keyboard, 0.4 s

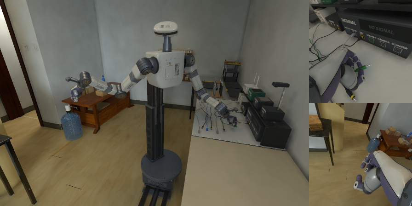R -604 431 1068, -24 94 -23, -69 0 73, 11, tips 17 28 106, 17 66 108, 7 43 74, -10 40 66, -21 39 59. L 651 674 1090, 27 91 -31, -75 0 -67, 0, tips 17 -37 106, 19 -55 109, 7 -45 62, -10 -43 56, -22 -41 50. Base. Camera 719, 0 39 92, 100 1 0

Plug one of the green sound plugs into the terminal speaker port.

L> d37 r14 w19 q15
